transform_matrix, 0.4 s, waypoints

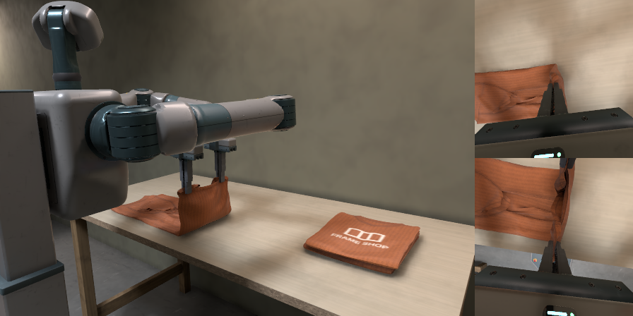R 433 9 166, 0 4 -100, 0 -100 -4, 6. L 615 11 165, 1 4 -100, 0 -100 -4, 3. Base. Camera -355 -868 503, 76 62 -19, 63 -78 -3
right matrix: 1.000 0.005 -0.002 0.433 0.005 -0.999 0.040 0.009 -0.001 -0.040 -0.999 0.166; gripper: 0.006
left matrix: 1.000 0.003 0.009 0.615 0.003 -0.999 0.041 0.011 0.009 -0.041 -0.999 0.165; gripper: 0.003
base: 0.000 0.000 0.000

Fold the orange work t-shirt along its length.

right matrix: 1.000 -0.002 -0.001 0.434 -0.002 -1.000 0.025 0.070 -0.001 -0.025 -1.000 0.222; gripper: 0.007
left matrix: 1.000 -0.003 0.004 0.617 -0.004 -1.000 0.023 0.070 0.004 -0.023 -1.000 0.222; gripper: 0.000
